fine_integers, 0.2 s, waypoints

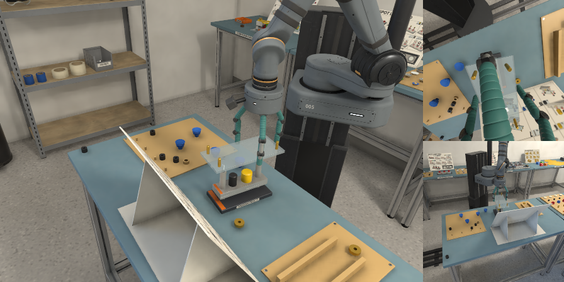R 301 -139 149, 0 0 -100, 19 98 0, 116. Base. Camera 1089 20 678, -79 -30 -54, -37 93 2
30089,-13865,14865,-3000,-31225,-68,11642,0,0,0

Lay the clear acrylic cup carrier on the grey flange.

30126,-13772,14265,-3067,-31285,82,10597,0,0,-5
